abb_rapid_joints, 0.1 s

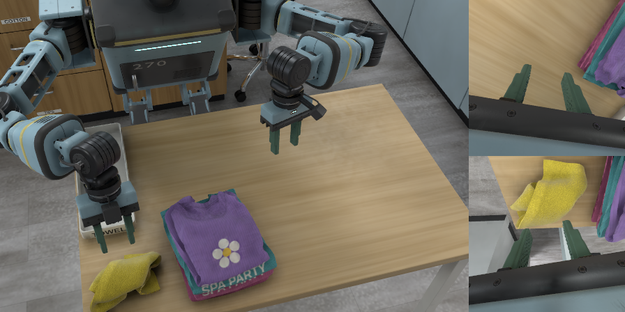R joints 121 31 -74 81 72 -91 35, 666 -192 922, 33 1 -94, -19 98 -5, 47. L joints 126 46 -74 110 -89 102 83, 510 217 954, 14 -1 -99, 33 -94 5, 46. Torso joints 315. Base. Camera 1270 -98 1828, -64 16 -75, 24 97 1
T_ROB_R: MoveAbsJ [120.7,31.0,-74.0,80.5,71.8,-90.8,35.2], vmax, fine, tool0;
T_ROB_R: g_MoveTo 46.7;
T_ROB_L: MoveAbsJ [125.9,46.0,-74.0,109.6,-89.2,102.4,82.9], vmax, fine, tool0;
T_ROB_L: g_MoveTo 46.4;
Set_torso [315.5];
Set_base [0.0,0.0,0.0];

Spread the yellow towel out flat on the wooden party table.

T_ROB_R: MoveAbsJ [120.0,30.7,-74.1,79.3,74.9,-93.1,30.4], vmax, fine, tool0;
Set_base [0.0,0.1,0.0];
